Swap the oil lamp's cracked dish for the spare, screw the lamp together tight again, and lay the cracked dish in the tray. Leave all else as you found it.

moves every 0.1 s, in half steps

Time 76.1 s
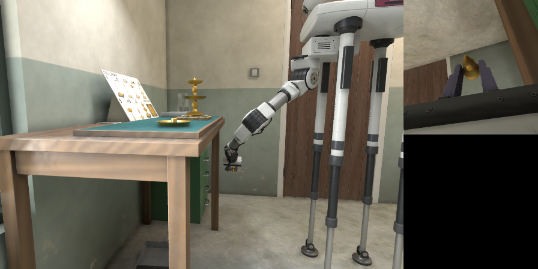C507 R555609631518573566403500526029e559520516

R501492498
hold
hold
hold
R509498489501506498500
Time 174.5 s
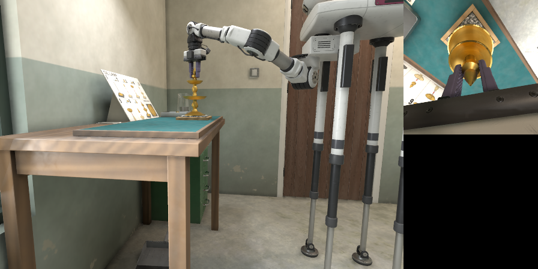C507 R491468556500600500572500431029e557438501

R501500503500612500500
R501500503500614500500e500500500
R501500503498614499500e504490500
R502500501498612499500
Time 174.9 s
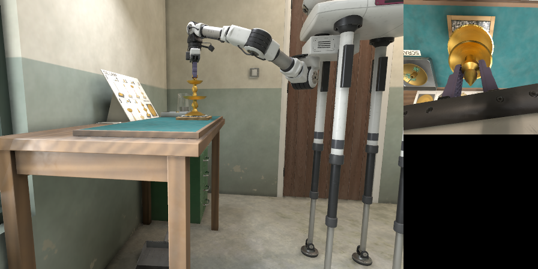C507 R491468556500600500509500400029e557438501

R502500501497606501510
R502500501497572501500
R502500501498532499500
R500500500500508500500
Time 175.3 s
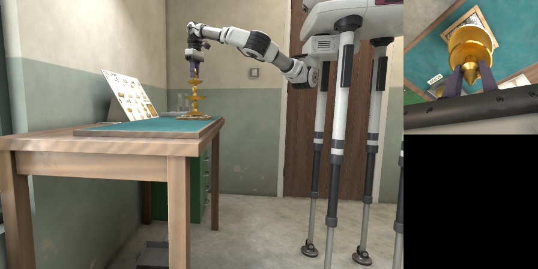C507 R491468556500600500448500414036e556440501

hold
hold
hold
hold
hold
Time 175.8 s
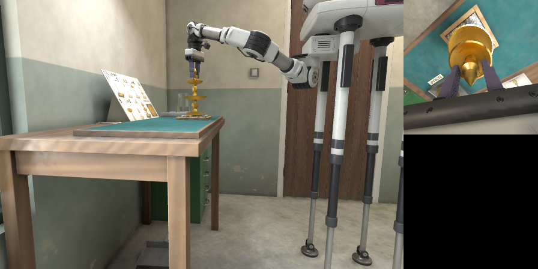C507 R491468556500600500448500415039e556440501

R500500500500454500500
R500500500500410500500
R502500501500390500500
R502500501501388498500
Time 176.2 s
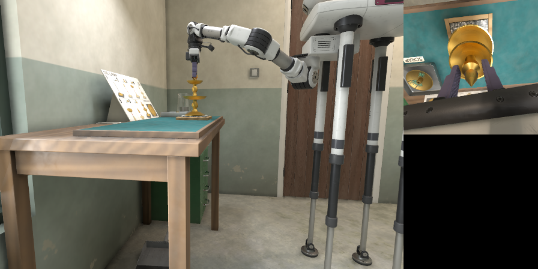C507 R491469556500600499507499400039e557437501

R500500500503386499500
R500500500502386501500
R500500500500386500500e515472502
R500500500500388500500
